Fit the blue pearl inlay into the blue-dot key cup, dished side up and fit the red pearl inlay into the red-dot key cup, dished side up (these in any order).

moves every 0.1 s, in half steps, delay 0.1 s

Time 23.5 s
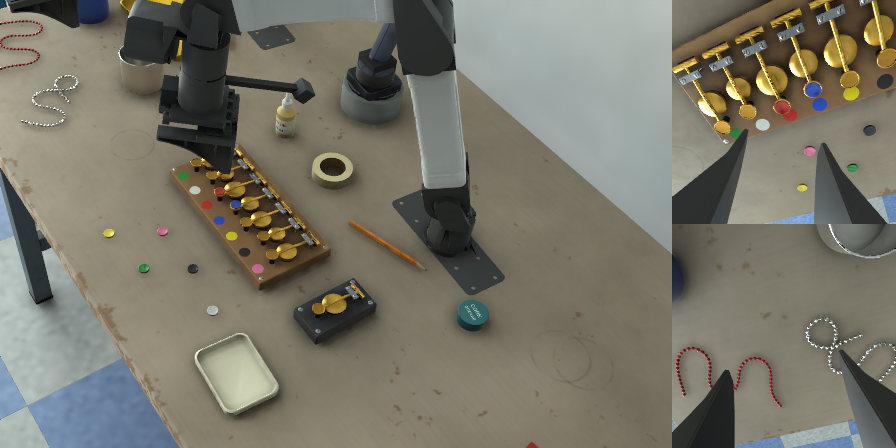C548 R414712541503600501553499415075 L482712467489599500501500400050

hold
hold
hold
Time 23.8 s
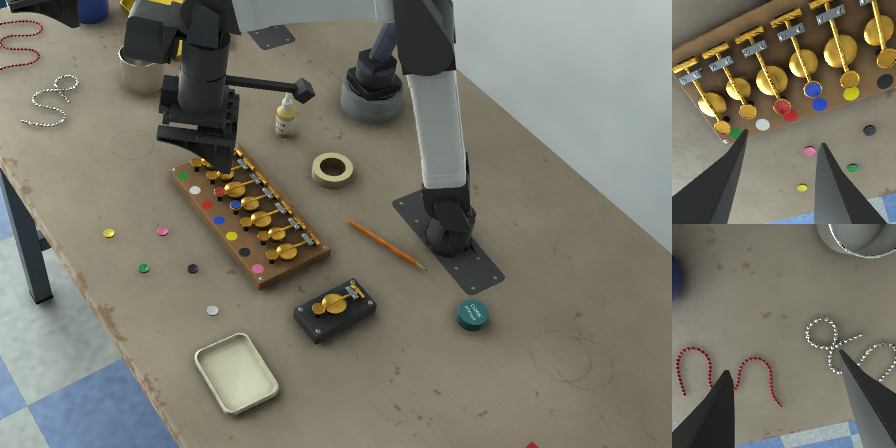C548 R414712541503600501553499415075 L482712467489599500501500400050

done
